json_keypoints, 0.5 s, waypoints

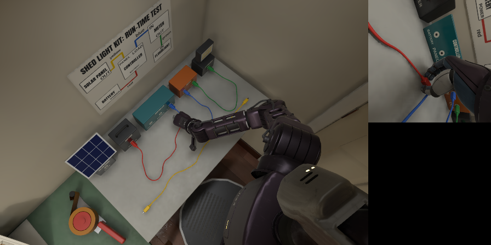R 391 -297 14, 7 -40 -91, 100 1 7, 20, tips 13 23 104, 19 56 106, 5 56 105, -8 34 55, -18 33 50. Base. Camera 227 45 1075, 14 -30 -94, -91 -41 0
{"arm": {"points": [382.9, -248.5, 123.8, 371.0, -297.1, 12.9, 411.1, -296.6, 15.7], "thumb": [12.5, 22.9, 104.3], "index": [19.5, 55.8, 105.5], "middle": [5.2, 55.5, 105.0], "ring": [-8.4, 33.8, 55.5], "little": [-18.3, 32.7, 50.4]}, "base": [0.0, 0.0, 0.000]}

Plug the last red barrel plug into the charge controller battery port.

{"arm": {"points": [382.9, -248.4, 123.4, 376.4, -297.0, 12.9, 405.3, -296.6, 14.8], "thumb": [12.4, 24.5, 104.2], "index": [19.5, 44.9, 104.9], "middle": [5.2, 50.3, 105.3], "ring": [-8.4, 33.6, 55.0], "little": [-18.1, 32.6, 50.4]}, "base": [0.0, 0.1, 0.000]}
